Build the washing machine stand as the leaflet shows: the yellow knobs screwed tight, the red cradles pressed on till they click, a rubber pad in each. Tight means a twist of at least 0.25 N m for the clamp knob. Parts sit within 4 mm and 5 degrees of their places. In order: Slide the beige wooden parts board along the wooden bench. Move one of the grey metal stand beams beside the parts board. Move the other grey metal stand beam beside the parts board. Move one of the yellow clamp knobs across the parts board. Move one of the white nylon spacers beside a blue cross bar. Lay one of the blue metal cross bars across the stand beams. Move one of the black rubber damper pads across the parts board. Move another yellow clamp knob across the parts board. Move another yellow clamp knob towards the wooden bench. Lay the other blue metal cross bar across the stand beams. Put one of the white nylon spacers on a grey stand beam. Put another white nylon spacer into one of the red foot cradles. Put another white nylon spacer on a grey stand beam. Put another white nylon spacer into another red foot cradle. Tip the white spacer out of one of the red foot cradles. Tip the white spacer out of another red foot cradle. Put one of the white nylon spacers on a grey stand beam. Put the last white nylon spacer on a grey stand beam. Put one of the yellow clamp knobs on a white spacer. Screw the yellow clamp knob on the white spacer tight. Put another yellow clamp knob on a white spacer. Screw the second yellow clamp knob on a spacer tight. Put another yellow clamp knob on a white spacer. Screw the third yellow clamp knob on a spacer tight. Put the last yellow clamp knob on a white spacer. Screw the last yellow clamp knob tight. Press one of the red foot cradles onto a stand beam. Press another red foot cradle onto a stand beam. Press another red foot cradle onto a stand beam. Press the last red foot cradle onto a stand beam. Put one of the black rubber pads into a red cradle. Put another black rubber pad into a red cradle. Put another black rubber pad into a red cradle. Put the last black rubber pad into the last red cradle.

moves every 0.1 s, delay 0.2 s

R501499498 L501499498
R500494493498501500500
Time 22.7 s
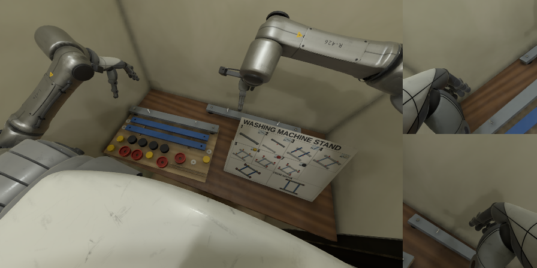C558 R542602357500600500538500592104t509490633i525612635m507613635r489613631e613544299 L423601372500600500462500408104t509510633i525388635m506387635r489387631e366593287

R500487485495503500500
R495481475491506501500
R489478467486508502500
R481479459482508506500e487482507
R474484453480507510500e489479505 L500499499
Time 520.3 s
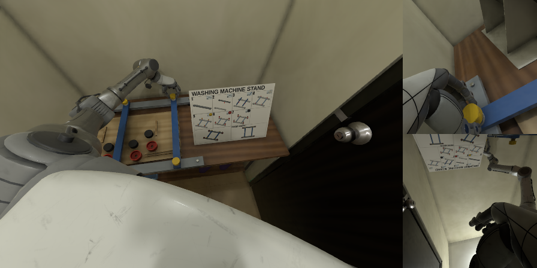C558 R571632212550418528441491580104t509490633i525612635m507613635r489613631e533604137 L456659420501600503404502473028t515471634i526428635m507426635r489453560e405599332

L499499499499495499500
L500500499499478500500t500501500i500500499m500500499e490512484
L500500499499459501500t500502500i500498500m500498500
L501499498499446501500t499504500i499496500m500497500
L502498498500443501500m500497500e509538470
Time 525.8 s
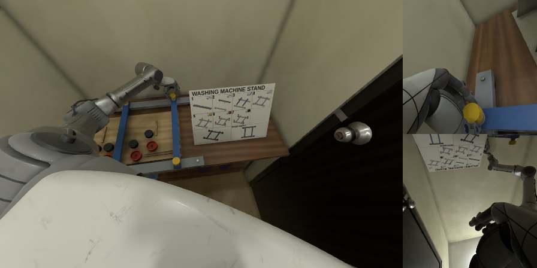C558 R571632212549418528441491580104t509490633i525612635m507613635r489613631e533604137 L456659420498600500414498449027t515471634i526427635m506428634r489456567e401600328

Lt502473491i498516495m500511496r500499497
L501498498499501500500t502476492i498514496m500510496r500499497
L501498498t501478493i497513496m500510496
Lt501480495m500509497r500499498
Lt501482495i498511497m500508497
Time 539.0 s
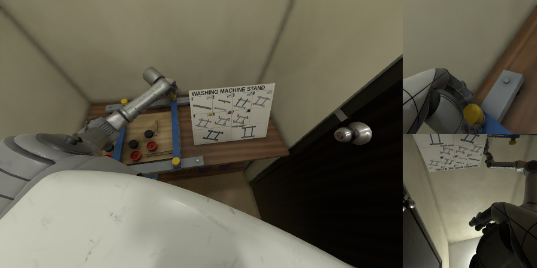C558 R571632213549418528441491580104t509490633i525612635m507613635r489613631e533604137 L457659420499600499461499408029t515473634i526428635m507428636r490456570e407613320

L500498499499557499500t504465486r500500497
L501497499500542498500t503466487m500518493r500500497
L501497499500521498500t503469488i498516495m499516493r500500497
L501497498t502471490i498514496m499515494r500499497
Lt502474492i498513497m499514495r500499497
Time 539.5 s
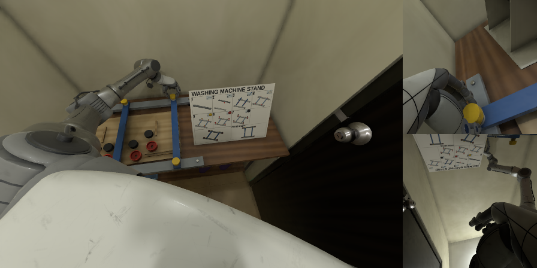C558 R571632212550418528441491580104t509490633i525612635m507613635r489613631e533604136 L456660420500600500404500472027t515471634i525428635m507428635r490456565e404596333

Lt501477493i499512497m500513495
Lt500489498i499506499m500506498r500501500
L501498499500499500500t500499500i500500499m501500500r500501502
L501498498500498500500t500500499i500499500m500499500
L500498498500497500500
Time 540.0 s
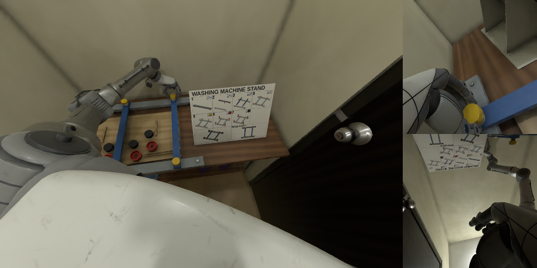C558 R571632212550418528441491580104t509490633i525612635m507613635r489613631e533604137 L457660420500600500404500473029t515473634i526427635m507428636r490456563e406595334

L500499499500484501500t500500499i500499500m500499499
L500499499500464501500i500498500e483516477
L501499498500450500500t499503500i499495500m500496500e491536466
L502498497501444499500t499503500
L501499498502441500500i500498500m500497500e522547470
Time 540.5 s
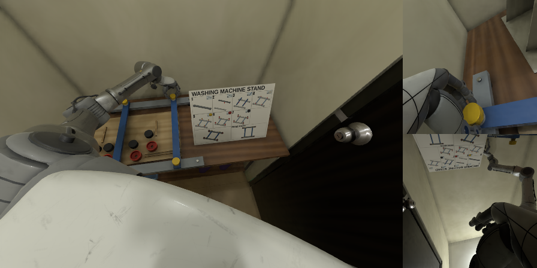C558 R571632212550418528441491580104t509490633i525612635m507613635r489613631e533604137 L456660420499600499418498442034t514475633i526424635m507425635r490456564e402598330

L501499500502441501500t500501500i500501500m500499500
L502499500502453501500r500500503
L502499499502475501500r500500505
Lt500499501r500500505
Lr500500504
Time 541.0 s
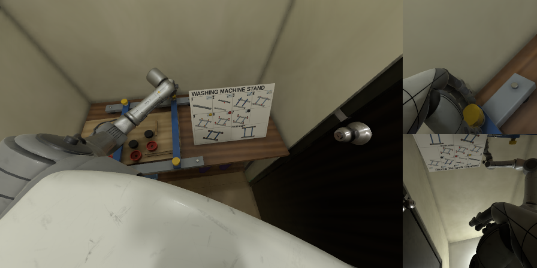C558 R571632212550418528441491580104t509490633i525612635m507613635r489613631e533604137 L456659420501600500496500400039t514477633i525422635m507422635r490457566e412618318

L499499499500500501500
L500499499t500498500i500503500m500504500
L501499499500502501500t501495500i500505500m500505500
Lt501495500i500505500m500505500
L500499499500503500500t501495500i501500500m500505500
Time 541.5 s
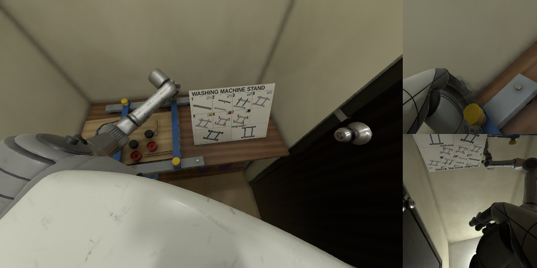C558 R571632212550418528441491580104t509490633i525612635m507613635r489613631e533604137 L456659420500600500498500400036t514476634i525424635m507424635r490457571e414620318

L500499499500515500500t501492498i500504499m500504498
L500499499499536500500t502476492i499512496m500511495r500500498
L500499499499552500500t504462485i497519494m499518492r500500497
L500498499500557499500t504461484i497519494m499520492r500500497
L499498499500558498500t504460483i497520494m499521492r500500497e487458530
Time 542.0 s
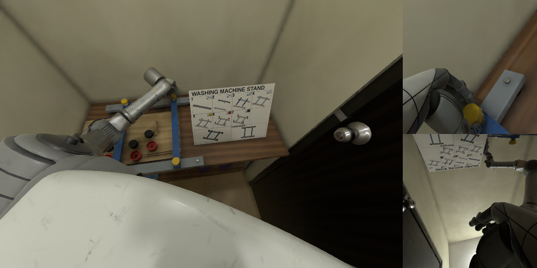C558 R571632213550418528441491580104t509490633i525612635m507613635r489613631e533604137 L456660420498600499464499407029t515472634i526427635m507426635r490457570e408615319

L499499500499558499500t504460483r500500497
L501498500499546499500t504462484i498519494m500520492r500500497
L501497500500525498500t503466486i498517494m501519492r500500497
Lt502468488i498515496m501516494r500499497
Lt502471489i498513496m500515494r500499497
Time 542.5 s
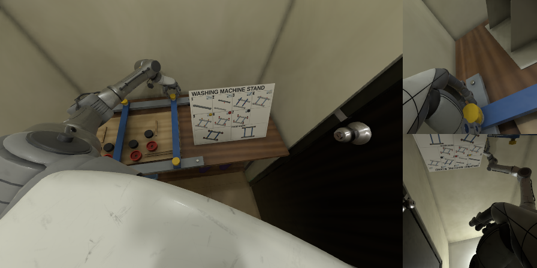C558 R571632212550418528441491580104t509490633i525612635m507613635r489613631e533604137 L456660420499600500404499471027t515471634i526428635m505427635r490456565e405597333

Lt502473491
Lt500486496i499507498m500508497r500500499
L501498499500498500500t500500501i500501500m501500500r500501502
L501498499500497500500t500501500i500499500
Lm500499500
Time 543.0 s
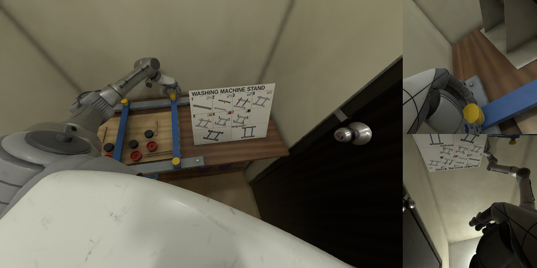C558 R571632212550418528441491580104t509490633i525612635m507613635r489613631e533604137 L456660420500600500404500474029t515472634i526427635m506426635r490456562e406596334

L500499499500487501500t500499499i500499500
L500499499500466501500t500500499i500499500m500499500
L500499498500450501500t500503500i500496500m500496500
L501498498501445500500t499503500e496534469
L502498498502444500500m500499500
